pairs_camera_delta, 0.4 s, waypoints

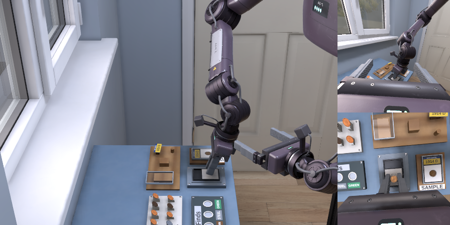R 125 168 1498, -30 82 49, 3 -51 86, 18. L 219 66 1232, -56 -35 75, 83 -24 50, 110. Camera 948, -2 -86 -51

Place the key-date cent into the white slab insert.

R: position x=-1 y=+5 z=+2 rotation rx=+0.0 ry=-0.1 rz=+0.0 grip=-2 | L: position x=+0 y=+0 z=+0 rotation rx=+0.0 ry=+0.0 rz=+0.0
